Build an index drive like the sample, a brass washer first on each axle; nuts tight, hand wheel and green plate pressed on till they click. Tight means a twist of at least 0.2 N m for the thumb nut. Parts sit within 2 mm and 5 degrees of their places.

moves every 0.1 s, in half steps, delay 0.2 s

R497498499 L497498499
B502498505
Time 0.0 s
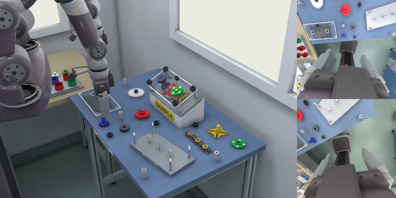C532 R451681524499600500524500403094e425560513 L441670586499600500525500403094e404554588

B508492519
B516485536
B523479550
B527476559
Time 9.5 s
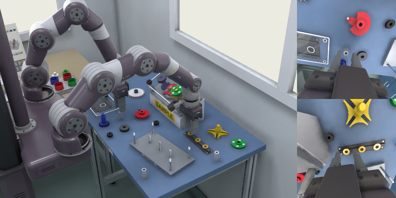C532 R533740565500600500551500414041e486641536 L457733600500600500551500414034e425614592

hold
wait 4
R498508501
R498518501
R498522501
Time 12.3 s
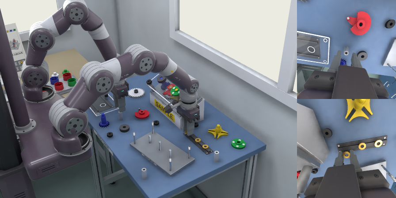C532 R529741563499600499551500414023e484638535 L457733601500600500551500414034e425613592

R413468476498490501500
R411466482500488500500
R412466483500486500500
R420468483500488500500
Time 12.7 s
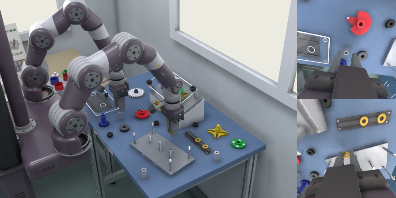C532 R511735556499600499555500417023e474625531 L457733601500600500551500414034e425614592

R430476488502490499500
R451488491501492502500
R470496494
R486500497500498500500 L500500500
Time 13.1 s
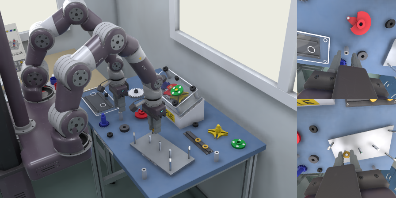C532 R494729553501600500562499422023e462615528 L456733601500600500551500414034e425614592

hold
hold
hold
hold
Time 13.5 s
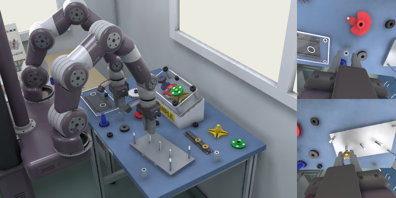C532 R490729552500600500564500423023e460614527 L457733601500600500551500414034e425614592

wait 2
R497510499
R497522499
R497524499
R497522499
R499520498
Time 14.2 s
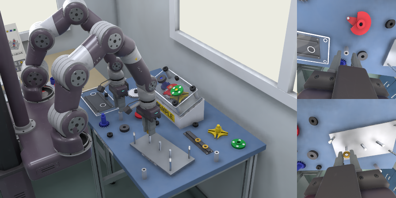C532 R490731552500600500564500423023e461615528 L457733601500600500551500414034e425614592

R499520498
R497526499
R497534499
R497532499
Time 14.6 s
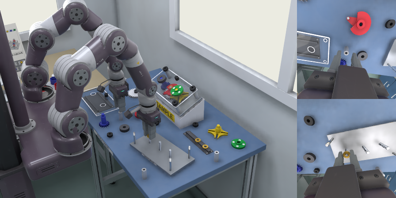C532 R490736552500600500564500423023e464618530 L457733601500600500551500414034e425614592

R497524499
R497512499
R497504499
hold
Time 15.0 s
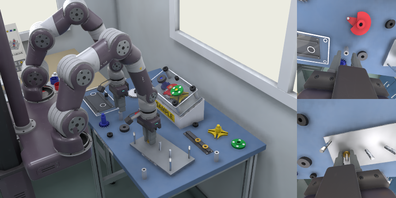C532 R490743552500600500564500423023e467623533 L457733601500600500551500414034e425614592

hold
R497498499501500502511
hold
R497498499500500500500
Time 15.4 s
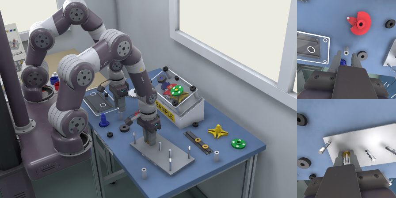C532 R490744552500600500564500423023e467624533 L457733601500600500551500414034e425614592

hold
R499496498
R500484500
R503466501 L499498498
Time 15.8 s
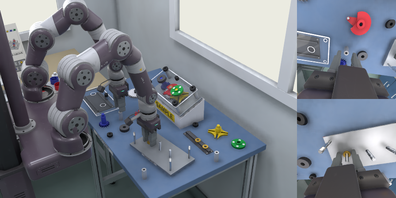C532 R490744552500600500564500423034e467624533 L457733601500600500551500414034e425614592

R514444500500502500500
R533430500500504500503
R560442501500506500500
R588466502500508500504
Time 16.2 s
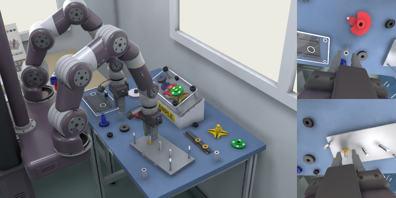C532 R492735552500600500563500423034e465619530 L457733601500600500551500414034e425614592

R602492502498510501500
R605512503499510498500
R605522503499510498500
R602528502499510498503 L496498498
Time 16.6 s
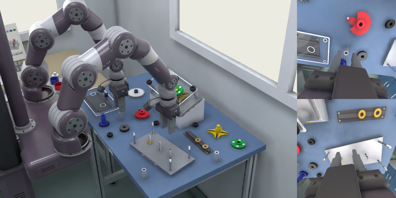C532 R512730553499600500558501419038e471619527 L457733601500600500551500414034e425614592

R595532502501510497500
R583532503501508497500
R556528502
R529522500501502497500
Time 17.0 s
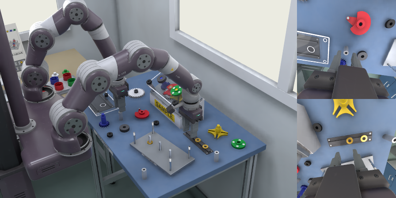C532 R534736553498600500552501415041e485633529 L457733600500600500551500414034e425614592

R512512500
hold
R498498501501500497500
R498498501
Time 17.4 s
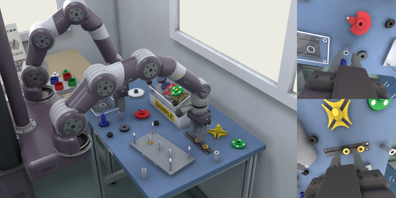C532 R540740553499600500551500414041e490641529 L457733600500600500551500414034e425613592

hold
hold
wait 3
R497508499
R497518499
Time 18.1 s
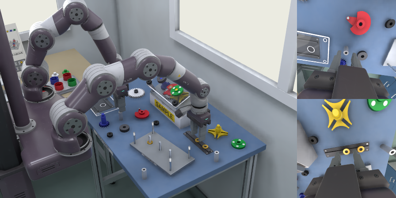C532 R540740554500600500551500414041e490641529 L457733600500600500551500414034e425614592

R498522501
R498518501
R497510499
hold
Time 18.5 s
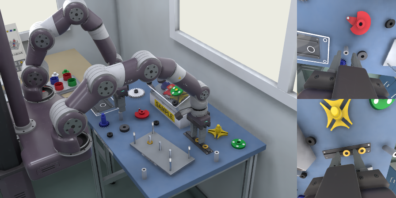C532 R540744554500600500551500414041e490644530 L457733600500600500551500414034e425614592

R497500499500502500479
hold
hold
hold
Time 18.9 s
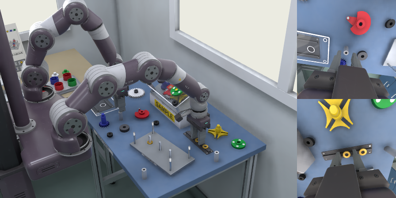C532 R540745554500600500550500414023e491644530 L457733600500600500551500414034e425613592

R500500500500500500496
hold
hold
R497488499 L498498501499502498500
R491474497
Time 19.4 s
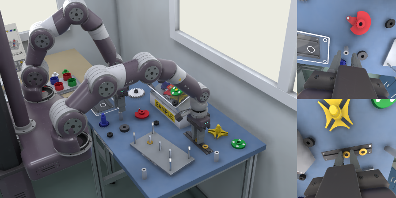C532 R540745554500600500550500414023e491645530 L457733600500600500551500414034e425614592

R469460489500496500500 L497498499500500500500
R444454480500492500500
R423454474500490500500
R410456468498490501500
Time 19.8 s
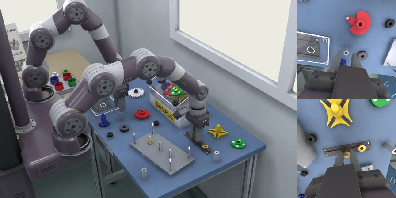C532 R537741553500600500551500414023e488639529 L457733600500600500550500414034e425613592

R404458467498488501500
R403462468499488503500
R407470468499490503500
R418478470499490503500
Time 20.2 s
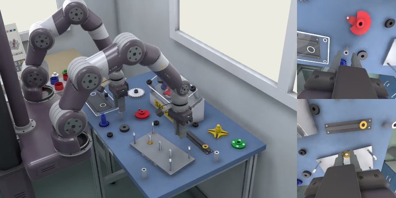C532 R519731546502600500558499419023e476623524 L456733600500600500550500414034e425613592

R441490479
R466502489499496503500
R485504495
hold
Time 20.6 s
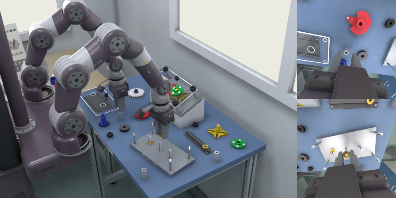C532 R502727540501600501563500422023e465613520 L456733600500600500550500414034e425614592

R497498499
hold
hold
hold
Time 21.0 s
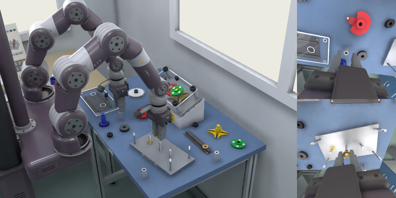C532 R500728540500600500564500423023e465613520 L457733600500600500550500414034e425614592

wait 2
R497510499
R497520499
R497522499
R497522499
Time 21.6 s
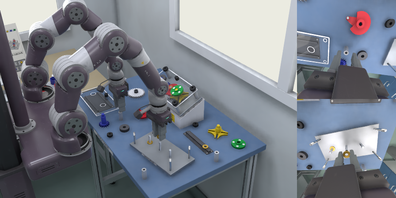C532 R500729540500600500564500423023e465614520 L456733600500600500550500414034e425614592

R497518499
R499514498
R499518498
R497526499
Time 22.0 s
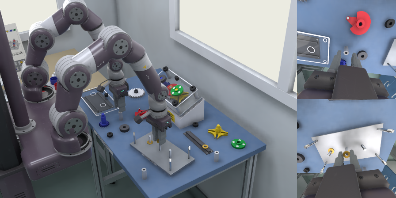C532 R500734540500600500564500423023e468617522 L457733600500600500550500414034e425613592

R497530499
R497532499
R497528499
R497520499499500498500
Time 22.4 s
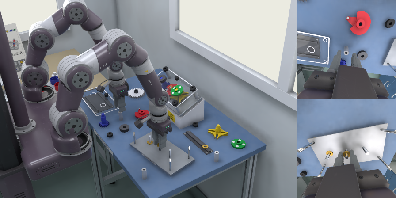C532 R500739540500600500564500423023e471621523 L457733600500600500550500414034e425613592

R497510499
hold
hold
R497500499500500500511
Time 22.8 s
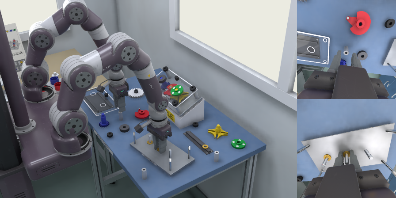C532 R500744540500600500564500423023e473624525 L457733600500600500550500414034e425613592

hold
hold
R500500500
R500498500
